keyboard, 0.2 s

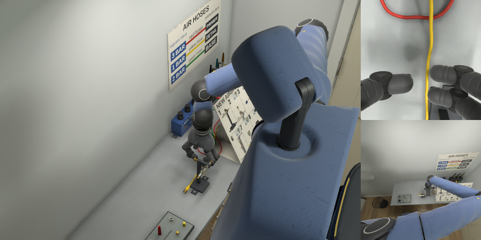R 72 1345 1192, -3 100 3, 85 4 -53, 18, tips 0 -21 159, 15 20 160, -15 20 160. Base. Camera 1391, 0 68 73, 100 1 0

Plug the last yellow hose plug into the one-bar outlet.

> d5 f17 s6 k1 x1
